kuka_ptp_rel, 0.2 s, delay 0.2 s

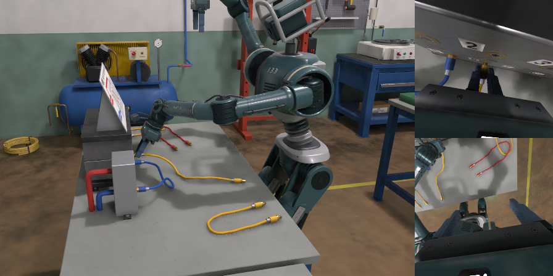R joints -14 146 52 81 146 -113 38, 345 -230 1369, 0 0 -100, 0 -100 0, 110. L joints 82 6 -96 62 59 -66 65, 636 0 917, 50 -1 -87, 0 -100 1, 16. Torso joints 413. Base. Camera 689 1404 1517, -21 -91 -36, -97 23 1

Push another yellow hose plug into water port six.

L: PTP_REL {A1 -0.21, A2 -0.84, A3 0.26, A4 -2.08, A5 0.32, A6 0.50, A7 -1.26}
L: GRIP(8.0)
